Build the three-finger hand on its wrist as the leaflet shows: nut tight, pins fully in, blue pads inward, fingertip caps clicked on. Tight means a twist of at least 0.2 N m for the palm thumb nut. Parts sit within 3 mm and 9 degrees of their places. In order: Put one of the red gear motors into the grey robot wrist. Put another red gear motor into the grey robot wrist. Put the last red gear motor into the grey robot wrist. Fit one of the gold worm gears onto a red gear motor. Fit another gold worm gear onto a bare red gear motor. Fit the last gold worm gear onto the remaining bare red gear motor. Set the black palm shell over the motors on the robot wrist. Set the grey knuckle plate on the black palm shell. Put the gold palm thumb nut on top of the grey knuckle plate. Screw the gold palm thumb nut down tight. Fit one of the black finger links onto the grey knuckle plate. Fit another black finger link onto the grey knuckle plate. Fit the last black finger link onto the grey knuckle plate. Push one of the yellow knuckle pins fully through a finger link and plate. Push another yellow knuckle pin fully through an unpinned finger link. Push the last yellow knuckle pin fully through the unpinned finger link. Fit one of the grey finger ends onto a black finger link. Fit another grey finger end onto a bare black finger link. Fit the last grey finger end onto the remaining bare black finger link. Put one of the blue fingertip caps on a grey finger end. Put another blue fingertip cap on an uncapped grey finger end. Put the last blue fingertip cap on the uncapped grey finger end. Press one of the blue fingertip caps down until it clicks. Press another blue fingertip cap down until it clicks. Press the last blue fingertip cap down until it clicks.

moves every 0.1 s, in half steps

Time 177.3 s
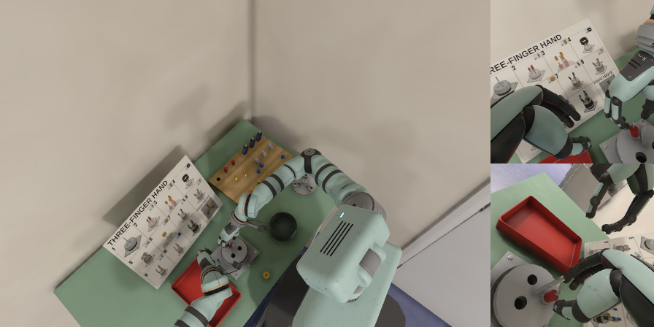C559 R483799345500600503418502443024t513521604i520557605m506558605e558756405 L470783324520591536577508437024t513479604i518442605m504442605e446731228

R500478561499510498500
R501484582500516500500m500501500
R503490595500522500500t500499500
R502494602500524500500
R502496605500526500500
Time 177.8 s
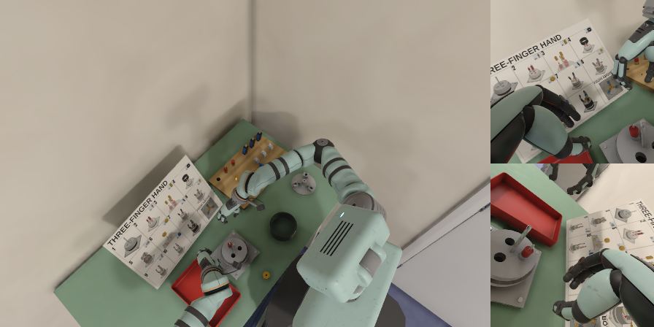C559 R482796368501600502409502458027t512520604i521559605m506559605e568750411 L470783324520591536577508437024t513479604i518442605m504442605e446731228

R502498605500528500500
R502500605501528502500
R502500605501530502500
R502502605500530500500
R502504605501528502500
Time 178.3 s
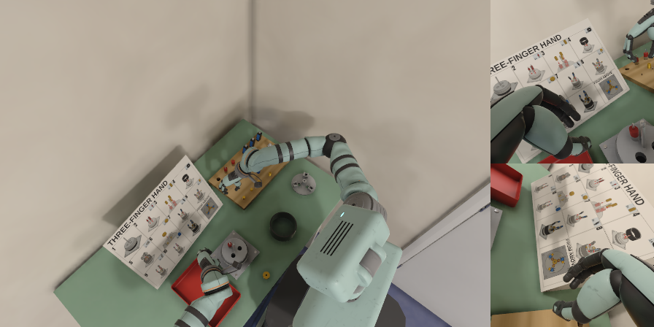C559 R483796398501600500401501484027t512520604i521559605m506559605e577746413 L470783324520591536577508437024t513479604i518442605m504442605e446731228

R501506603501528502500
R500508602501528502500
R501510603501526502500
R501514600501524502500
R502516591501522502500
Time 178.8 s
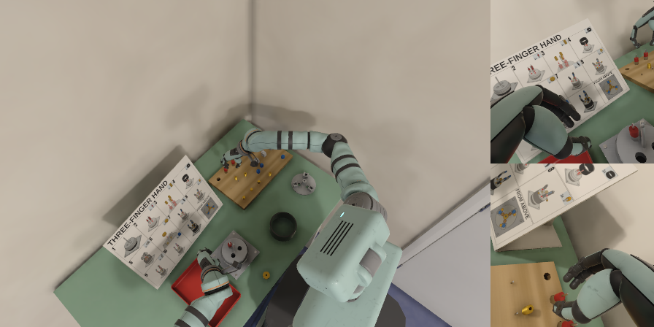C559 R482800428500600499400500509027t512520604i520559605m506559605e577747413 L470783324520591536577508437024t513479604i518442605m504442605e446731228

R501518577503516501500
R499520555502508499500
R501522535502504499500
R500520514
R499514503
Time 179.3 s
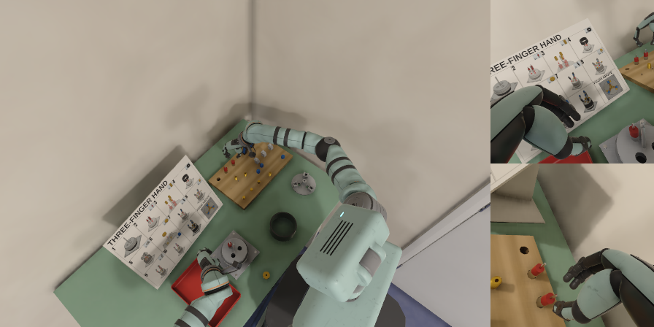C559 R483806442500600499402500517027t512520604i520559605m506559605e572750411 L470783324520591536577508437024t513479604i518442605m504442605e446731228

R501508497
hold
R501498497
R501498497
hold
hold
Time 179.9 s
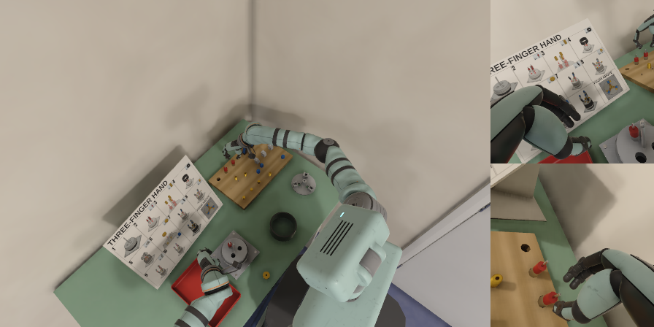C559 R482808442500600500402500517027t512520604i520559605m506559605e572751411 L470783324520591536577508437024t513479604i518442605m504442605e446731228

hold
hold
R501504497
R502514496
R502520496501500502500
R502524499
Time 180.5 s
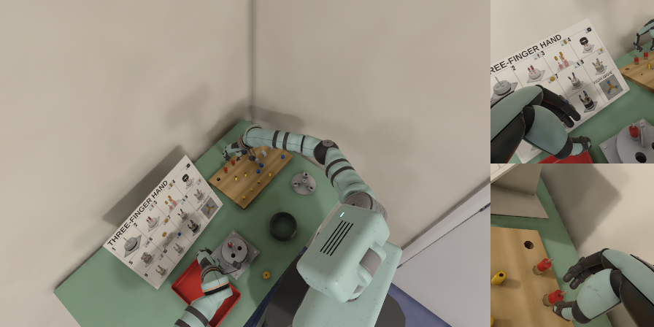C559 R482812442500600500402500517027t512520604i520559605m506559605e571753410 L470783324520591536577508437024t513479604i518442605m504442605e446731228

R502522499
R501518497t500502500i499497500m500497500
R501512497t500503500i499498500m500498500
R501506497t500502500m500498500
R503502498t500503500i500499500m500498500
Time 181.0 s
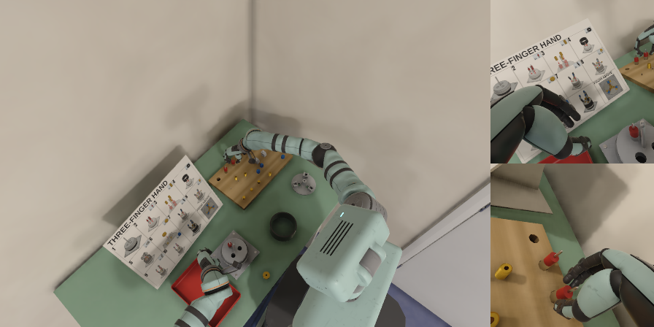C559 R482817442500600500402500517022t513522604i520557605m506557605e570756409 L470783324520591536577508437024t513479604i518442605m504442605e446731228

Rt500500501m500499500
Rt500499500
Rt500502500i500498500m500497500
Rt500506500i500495500m500495500
Rt500505500m500495500
Rt500505500i500495500m500495500
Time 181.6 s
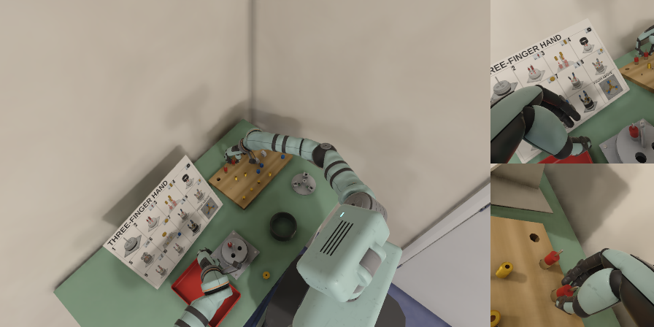C559 R483817442500600500402500517013t513527605i520552605m506551606e570756409 L470783324520591536577508437024t513479604i518442605m504442605e446731228

Rt500505500i500495500m500494500
Rt500500499i500497500m500499500
R501498497t500505498i500499499m500498498
Rt501510497i499498499m499497498
Rt501513496i499496498m499495497
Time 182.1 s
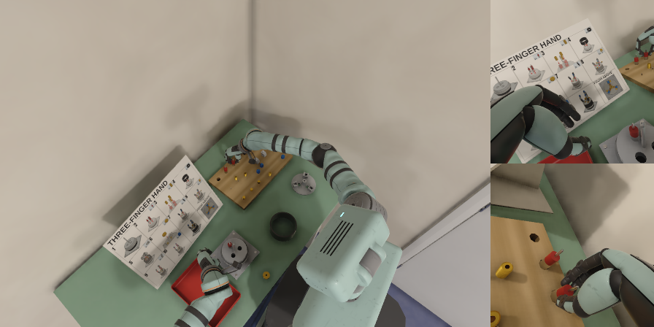C559 R482817442500600500402500517010t513528604i520551605m505550605e570756409 L470783324520591536577508437024t513479604i518442605m504442605e446731228

hold
Ri499494498
Rt501510497m500495498
hold
R502494499
R502490499
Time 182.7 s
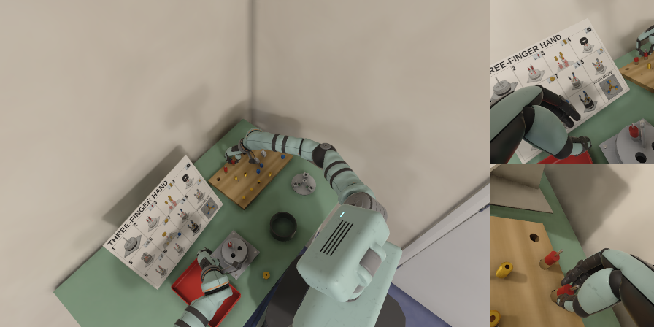C559 R483817442500600500402500517009t513529604i520551605m505550605e570756409 L470783324520591536577508437024t513479604i518442605m504442605e446731228

R501482497
R501474497
R502466496
R502458487
R500450477500498500500
